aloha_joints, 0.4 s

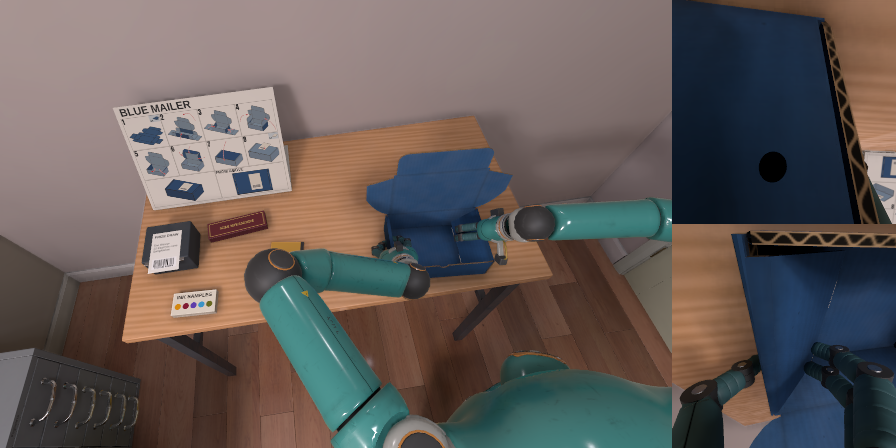R joints 88 55 -74 115 54 -72 -3, 526 -89 45, 44 13 -89, 0 99 14, 45, tips 0 -29 144, 12 37 146, -12 29 146. L joints 100 55 -105 122 22 -72 23, 539 129 26, 74 -2 -67, 2 100 0, 3, tips 0 12 144, 12 -8 144, -12 -8 146. Torso joints 433. Base. Camera 103 294 880, 52 -3 -85, -14 -99 -5
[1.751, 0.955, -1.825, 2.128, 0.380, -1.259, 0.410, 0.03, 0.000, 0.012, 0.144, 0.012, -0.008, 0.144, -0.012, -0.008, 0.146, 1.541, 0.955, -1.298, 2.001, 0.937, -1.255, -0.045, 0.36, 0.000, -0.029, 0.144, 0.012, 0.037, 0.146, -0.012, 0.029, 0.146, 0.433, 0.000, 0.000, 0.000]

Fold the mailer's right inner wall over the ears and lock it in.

[1.724, 0.940, -1.838, 2.122, 0.312, -1.285, 0.440, 0.00, 0.000, -0.009, 0.132, 0.012, 0.004, 0.138, -0.012, 0.011, 0.136, 1.525, 0.902, -1.367, 2.084, 0.679, -1.403, 0.118, 0.28, 0.000, -0.024, 0.144, 0.012, 0.031, 0.146, -0.012, 0.026, 0.146, 0.433, 0.000, 0.000, 0.000]
